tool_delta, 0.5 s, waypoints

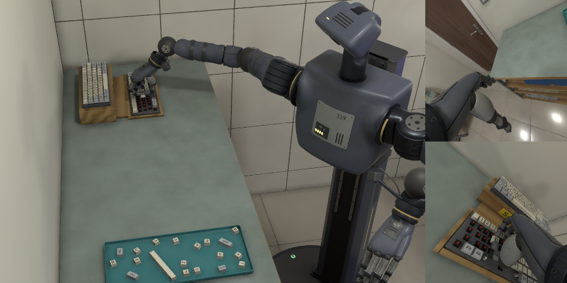R -260 1248 1929, -1 100 0, -98 -1 -18, 4, tips 18 33 106, 18 59 108, 6 45 63, -10 42 56, -22 42 51. L 380 1061 922, 0 100 0, 68 0 74, 96, tips 15 12 123, 21 -106 124, 4 -106 125, -13 -107 122, -28 -104 102. Base. Camera 1284, 0 61 80, 100 -1 0

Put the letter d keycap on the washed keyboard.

R500498514500500500496t500504498i501494497m500499500r500500501l501499501 L500499500 B500500500
